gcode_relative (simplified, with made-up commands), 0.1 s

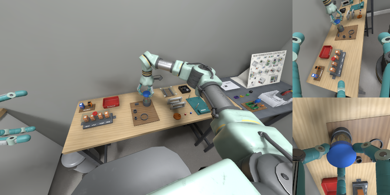R 598 -193 119, -1 0 -100, -76 65 1, 50, tips 0 -32 146, 28 17 146, -30 17 146. L 378 277 323, 33 -85 -42, -91 -41 9, 142, tips 0 82 147, 71 -41 147, -71 -41 147. Base. Camera 103 -24 583, 68 -23 -70, -31 -95 0

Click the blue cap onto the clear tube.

T1 G91 G1 X-0.3 Y-0.3 Z-3.1 A0.0 B0.0 C0.0 S35.2
